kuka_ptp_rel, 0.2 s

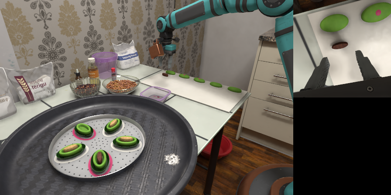R joints 24 24 85 0 71 -103, 805 -330 79, -1 1 -100, -98 19 1, 54. Camera 343 678 449, 45 -76 -46, -87 -50 -2

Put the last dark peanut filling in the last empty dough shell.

PTP_REL {A1 0.12, A2 0.31, A3 0.62, A4 -0.14, A5 -1.29, A6 -0.47}
